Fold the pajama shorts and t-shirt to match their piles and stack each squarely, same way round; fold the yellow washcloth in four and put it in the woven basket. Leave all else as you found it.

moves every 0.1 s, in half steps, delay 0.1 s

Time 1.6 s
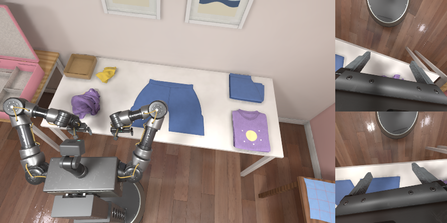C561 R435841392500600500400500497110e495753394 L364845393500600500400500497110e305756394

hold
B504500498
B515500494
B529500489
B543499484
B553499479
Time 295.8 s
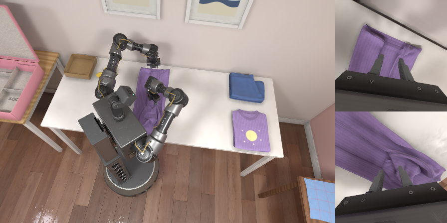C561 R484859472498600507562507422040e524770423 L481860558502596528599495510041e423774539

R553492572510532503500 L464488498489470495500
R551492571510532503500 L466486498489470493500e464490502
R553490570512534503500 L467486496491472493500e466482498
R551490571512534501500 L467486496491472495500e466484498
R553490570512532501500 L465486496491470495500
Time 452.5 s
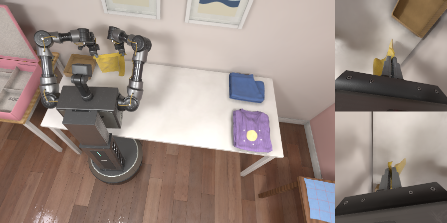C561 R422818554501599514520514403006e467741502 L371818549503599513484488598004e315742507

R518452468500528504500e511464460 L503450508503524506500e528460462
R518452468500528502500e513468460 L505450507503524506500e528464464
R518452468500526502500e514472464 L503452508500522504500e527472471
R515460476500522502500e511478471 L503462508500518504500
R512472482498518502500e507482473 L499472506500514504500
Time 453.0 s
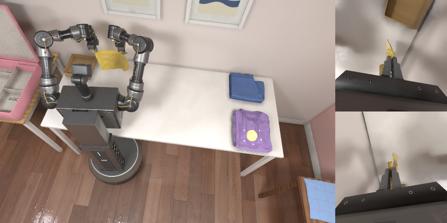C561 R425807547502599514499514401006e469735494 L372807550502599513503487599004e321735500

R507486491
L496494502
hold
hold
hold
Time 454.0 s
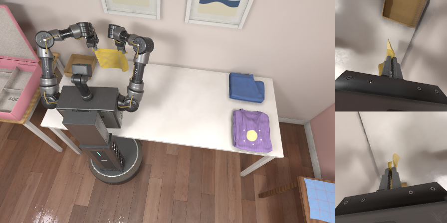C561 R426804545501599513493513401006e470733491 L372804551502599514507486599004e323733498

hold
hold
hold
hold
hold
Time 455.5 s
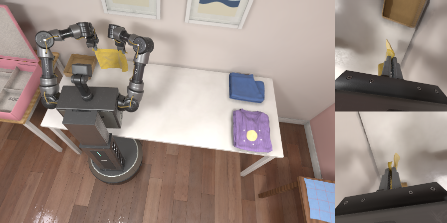C561 R426804545501599513493513401006e470733491 L372804551502599514507486599004e323733498

hold
hold
hold
hold
hold
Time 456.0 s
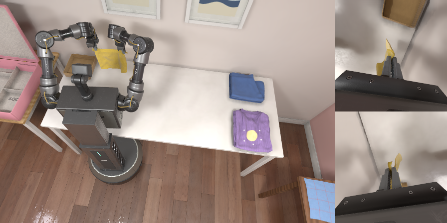C561 R426804545501599513493513401006e470733491 L372804551502599514507486599004e323733498

hold
hold
hold
hold
hold
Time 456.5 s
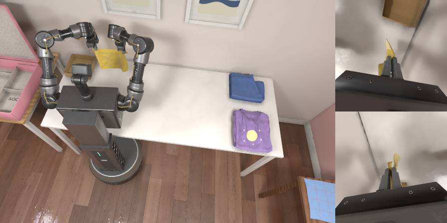C561 R426804545501599513493513401006e470733491 L372804551502599514507486599004e323733498

hold
hold
hold
hold
hold
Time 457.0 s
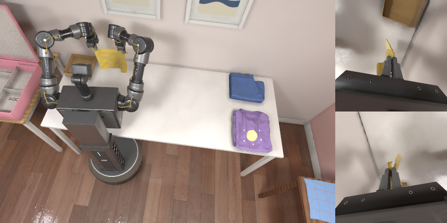C561 R426804545501599513493513401006e470733491 L372804551502599514507486599004e323733498

hold
hold
hold
hold
hold
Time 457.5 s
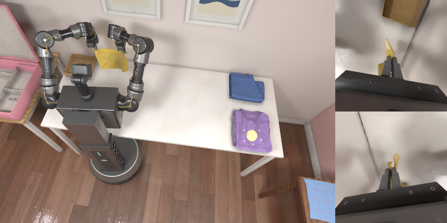C561 R426804545501599513493513401006e470733491 L372804551502599514507486599004e323733498

hold
hold
hold
hold
hold
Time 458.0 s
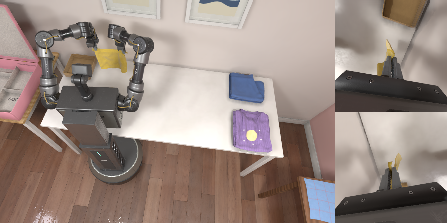C561 R426804545501599513493513401006e470733491 L372804551502599514507486599004e323733498

hold
hold
hold
hold
hold
hold
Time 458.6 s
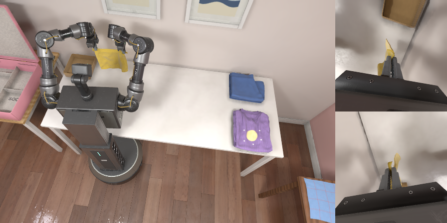C561 R426804545501599513493513401006e470733491 L372804551502599514507486599004e323733498

hold
hold
R501504492 L495508491
R500510482 L494512481498500502500
R498518468498502500500 L492518467496502502500
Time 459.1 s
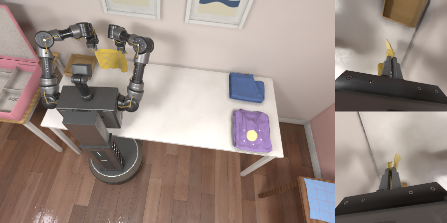C561 R426805544501599513493513401006e470733491 L372805550501599514507486599004e323733498

R497522458496502500500 L493522459
R499524454494502501500 L493526455494500501500
R496526452494500499500 L492528453494500501500
R496526452494500499500 L492528453494502501500
R494526452494502499500 L492526453494502503500
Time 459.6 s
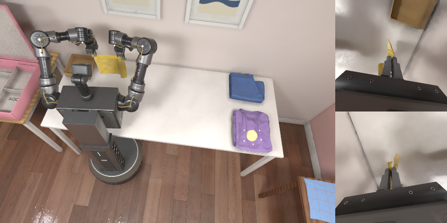C561 R425810534501599510491510401006e475734491 L371810540501599510509490599004e317734499

R494526452494502501500e514504498 L492526451494500503500
R494526452494502501500 L494526452494500503500
R496524452494500501500 L494526452494500501500
R494524452494500501500 L494526452494502501500
R495526454494500501500 L492528453494502501500e484504504
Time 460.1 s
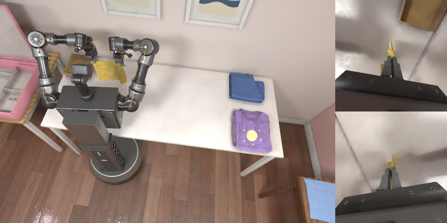C561 R423816522501600506490506401006e479735491 L370816528500600506510494599004e312736500

R495528454494500501500 L494530452494500501500
R495532456494500501500 L495532454494500501500
R497534458494500501500 L495534458494500501500
R496528466494500501500 L494528466494500501500
R497520476 L495520474
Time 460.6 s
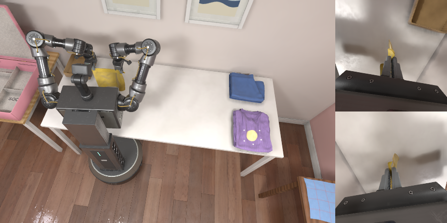C561 R422824511500600501489501401006e481738493 L369824517500600501511499599004e308738503

R498512486 L496512484
hold
hold
hold
hold
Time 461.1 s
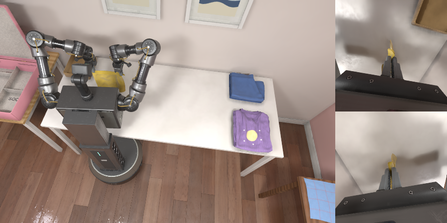C561 R422825509500600501489501401006e481739494 L369826515500600501511499599004e308739503

hold
hold
hold
hold
hold
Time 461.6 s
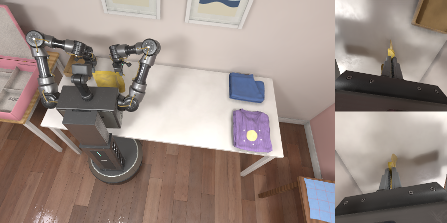C561 R422825509500600501489501401006e482739494 L369826515500600500511500599004e308739503

R501508506 L501508506498500502500
R499518512 L501518512
R501530522498498500500 L503530522
R502538530e491520525 L504538530
R502540534 L504538536
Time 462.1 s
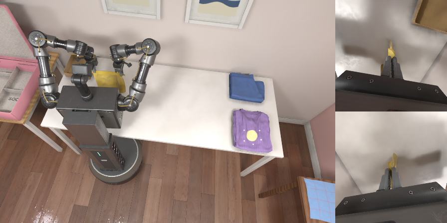C561 R422829512500600500489500401006e481741496 L369830518499600500511500599004e309741505

R502538536 L504536538
R505534540 L504534538
R505532540 L505532540
R505532542 L505532540
R505532542 L503532540e514522516
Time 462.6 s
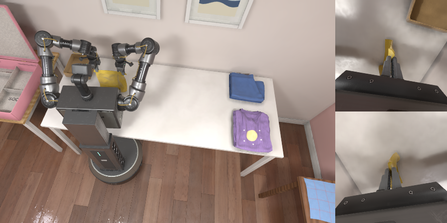C561 R423838522500600499490499401006e479747503 L370838527499600499511501599004e313747511

R505532540 L503532540e514520514
R505532540 L505532540e514522516
R505532540 L505532540e514524518
R503532540 L503532540e514526518
R503534540 L503532542e514526516
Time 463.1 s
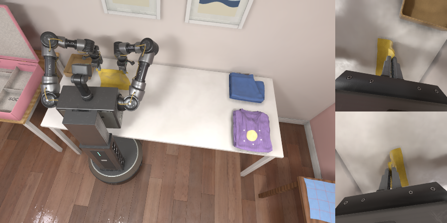C561 R424847532500600499490499401006e477753509 L371847537499600500511501599004e317753516

R503532540 L503532540e516526516
R505532540 L505534540e518526516
R505532542 L505534540e520528516
R505532542 L505534542e518528514
R505532540502500500500 L505532542502500500500e518526512
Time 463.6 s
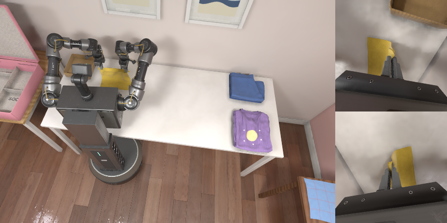C561 R425855542500600499490500401006e475760514 L373855548499600500511501599004e321760520

R505532540504500500500 L503532540504500500500
R504534538 L503532540504500500500
R505532540504500500500 L505532540504500500500
R505534540504500500500 L505534540504500500500
R505534542504500500500 L505534540504500500500
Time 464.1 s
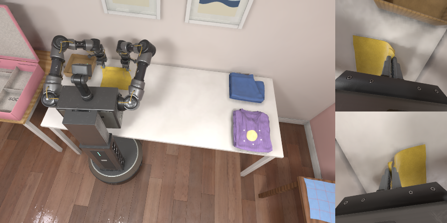C561 R426863552500600502490502401006e472767518 L374863558499600502511498599004e326767523

R503534540504500500500e484522514 L503532540504500500500
R503532542504500500500e481520512 L503532542504500500500
R505530542506500499500e485522512 L503532542504500500500
R505528544506500499500e493532513 L505528544506500499500
R505526546506500499500e496540515 L505524546508500499500
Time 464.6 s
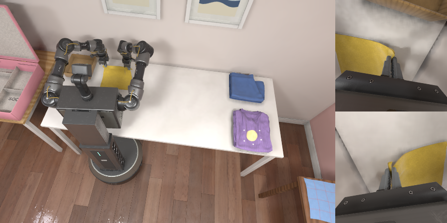C561 R427871563501600505490505401006e468773522 L375872568500600505510495599004e331775526

R506524548506502499500 L506524548508500499500e517540510
R506524548508500499500 L506524548508500499500e520550512
R506520550510500499500 L504520550510500499500e517548510
R506516550512500499500 L504516550512500499500
R505508544512500499500 L505510544512500499500
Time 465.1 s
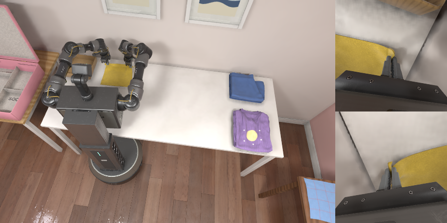C561 R428878576501599512490512401006e464782525 L376877582501599512510488599004e336787528

R504506532510500499500e498516504 L504508532510500501500
Re502514504 L500502518
R501502506
R500500500502500500500 L500500500502500500500
hold
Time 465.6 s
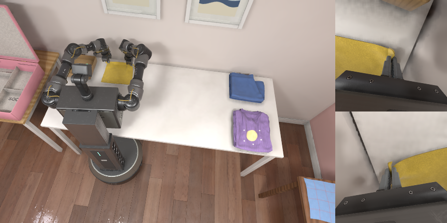C561 R429879580502599516490516402006e464784526 L377878586501599516510484598004e339789528

L500500500
hold
hold
R500494496 L499494494
R499486490502500500500 L499486490502502500500
R500476484504502500500 L498476484504502498500
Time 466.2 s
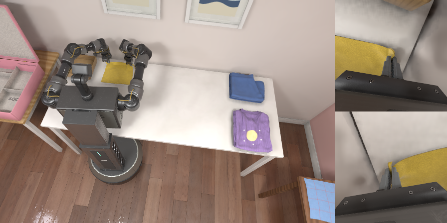C561 R429877580502598517490517402006e465783526 L377878585501599517511483598004e337788528

R499472478504502500500 L497470478506500497500
R497468476504500500500 L497468474506500497500
R497470474504500500500 L497470474
R499474472506500499500 L497474472504502500500
R498478468 L498478470504500500500
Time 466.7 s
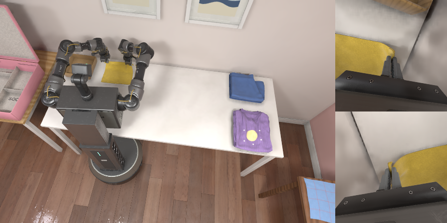C561 R428871574502598521489521403006e469778524 L376871580503598520511479597004e330782528

R498482466504500500500 L496480466506500499500
R496482464504500500500 L496482464
R496488462504500500500e511478489 L496488462504500500500
R496492462504500500500e509482491 L496494462504500500500
R498496462504500500500 L496496462506500501500
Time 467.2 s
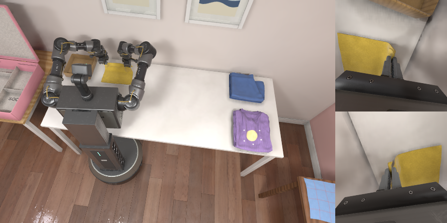C561 R427867566503597525489525404006e473774521 L375867571503597524510475596004e324776527

R496498462504500500500 L496496462
R496502462504500500500 L498502462504500500500e487488495
R496506462504500500500 L496508462504500500500
R496510462504500500500 L494512464504500500500
R496512464504500500500 L496512464504500500500
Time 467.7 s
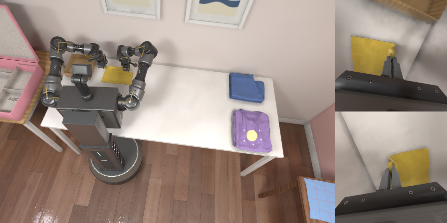C561 R426867556503596528490529405006e475772520 L374868562503596528510471595004e320773526

R496516466504500500500 L496516464504500500500
R498518466504500500500 L496518466504500500500
R498522466 L496522468
R496524468502500500500 L496524470502500500500
R497526472502500500500 L496526470
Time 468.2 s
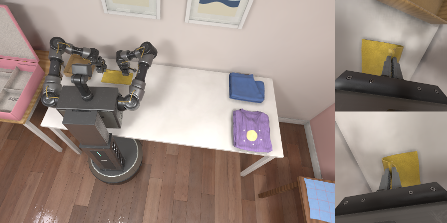C561 R425873547503595531489532406006e474774521 L373873553504595531510469594004e318775527

R497526472502500500500e485510508 L497528472504500502500
R497530474502500500500 L497530474
R497530476504500500500 L497530476504500500500
R500526482 L498526482e506512503
R499518488 L499518488
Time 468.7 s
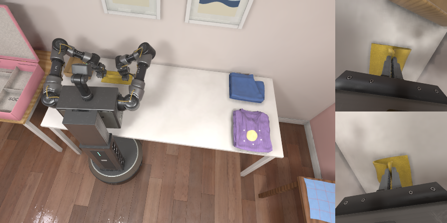C561 R425879542504594534489534406006e471777523 L373879547504594533510466594004e320779528

R499510492 L499510494
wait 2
R500500500
hold
R502504502498500500500 L500502498
R502508504496500500500 L500508496496500500500
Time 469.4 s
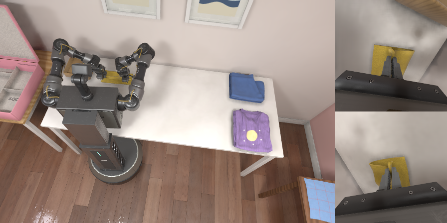C561 R425881540504594533489534406006e471779523 L372881546504594533510466594004e321780528

R503512506492500501500 L497512494492500501500
R503514506490498501500 L498514496490500503500
R502512504 L498510496
R502508502496500500500
hold
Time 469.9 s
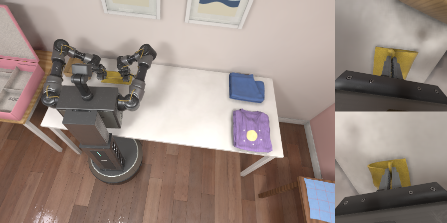C561 R425884542503596528490528405006e473782523 L372884545503596529510471595004e321782529

hold
hold
R500498498500500498524 L498502500498500500526
hold
L498500498498500500500
R500500498 L500500498
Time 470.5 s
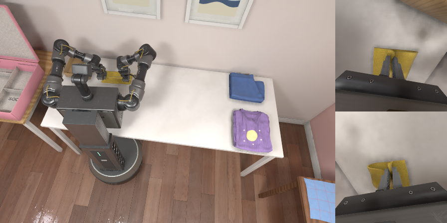C561 R425884541504596527490528404023e472782524 L372884545503596528510472595023e320782529

hold
R500498496 L500500498498500498500
hold
hold
L500500500
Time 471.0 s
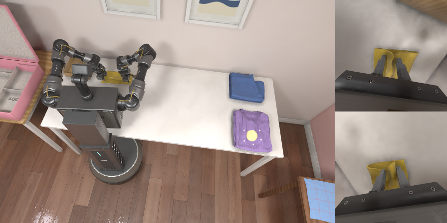C561 R425884541503596527490528404030e472782524 L372884545503596526510473596030e319782529

hold
hold
R500492498498500500500 L500492498
R501482494496500500500 L499480494496500502500
R501468492492502501500 L499466490494500503500
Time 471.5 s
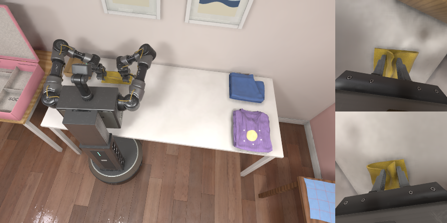C561 R425883541503596527490527404030e473780523 L372883544503596526510474596030e319781529

R503460490490502503500 L499458490492500503500
R507456491490500503500 L495454493490504501500
R511456491490500501500e522462479 L492454497490508503500
R515456494488500501500 L488456501490512503500
R519456494488500501500 L488458503488514503500
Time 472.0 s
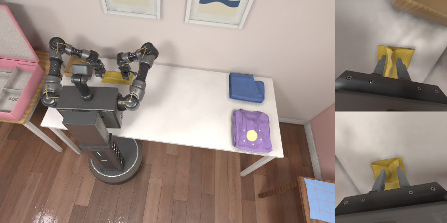C561 R427874538502598520489520403030e477774520 L371874543502598520513480597030e317775527

R522456495488500501500 L487456506488516503500e484466486
R520458496490500499500 L489458505488516503500e488464485
R516464496490500501500 L489464505492512503500e491472489
R510474497492500501500 L492474503494508503500
R506486499 L496486502496506500500
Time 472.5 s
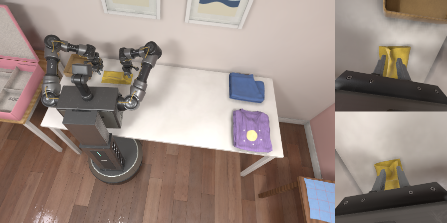C561 R431863537501599511489511401030e483767515 L368863544501599511526489596030e313767523

hold
hold
hold
L500500498
hold
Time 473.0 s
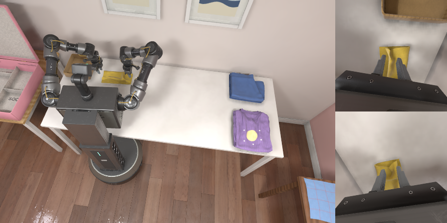C561 R432862537501600509489509401030e484766514 L367862544501600509528491595030e313766523

R500502500500496500524 L500502500500502502528
R498504502500490498500 L502504502500508502500
R495506507502482498500 L505506505500516502500
R493508509502472496500 L509506507502524502500
R491508511502466496500 L509508509502528504500
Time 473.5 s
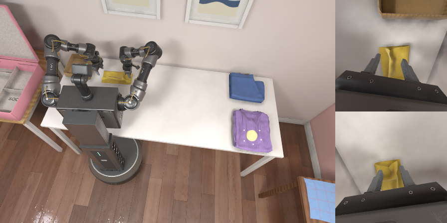C561 R431863538501600509501509400054e483767515 L368863545501600509538491592058e314767523

R491510511502466496500 L511510509502530504500
R491510511502466496500 L511510509502530504500
R491510509502466496500 L511510507502530502500
R491508509502466496500e484498504 L509508509502530502500
R491510511502466496500e484498504 L509510509502532504500
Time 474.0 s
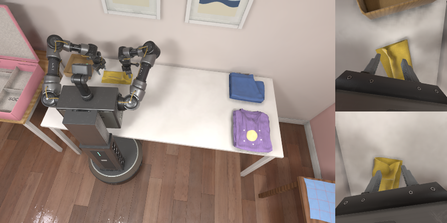C561 R429865540502599511528510404054e480768516 L371865547500599511558491581058e317767524

R491510511502466496500 L509508509502532504500
R491510511502466496500 L511510507502530504500
R493510511502466496500 L511510509502530504500e516496498
R491510511502464496500 L511510507502530504500
R491508509502464496500 L511508509502530504500
